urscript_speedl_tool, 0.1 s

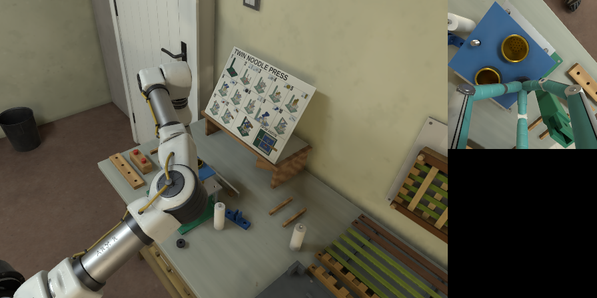R -117 718 819, -2 100 3, -79 -3 61, 0, tips 0 -7 197, 5 2 197, -4 2 198. Base. Camera 929, 3 64 77, 100 -4 0

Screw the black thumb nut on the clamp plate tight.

speedl(in_tool([0.000, 0.000, 0.000, -0.01, -0.05, 1.90]), a=5)
rq_move(255)
set_thumb([0.000, -0.012, 0.006])
set_index([0.011, 0.012, 0.009])
set_middle([-0.010, 0.001, 0.005])
set_base([0.000, 0.000, 0.00])
